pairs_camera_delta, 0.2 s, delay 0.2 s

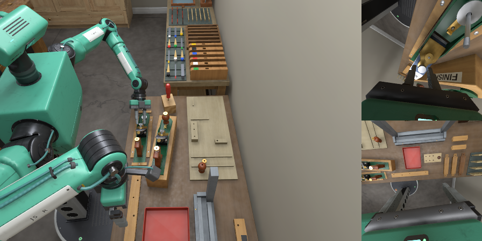R -145 199 614, 1 65 76, 12 75 -65, 110. L -222 8 1339, 2 100 7, 92 -4 38, 30. Base. Camera 1116, -1 -65 -76

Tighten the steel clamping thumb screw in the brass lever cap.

R: position x=+0 y=+0 z=+0 | L: position x=+0 y=+2 z=+1 rotation rx=-0.3 ry=-17.2 rz=-1.1 | base forward=+0 left=+0 turn_left=+0.0
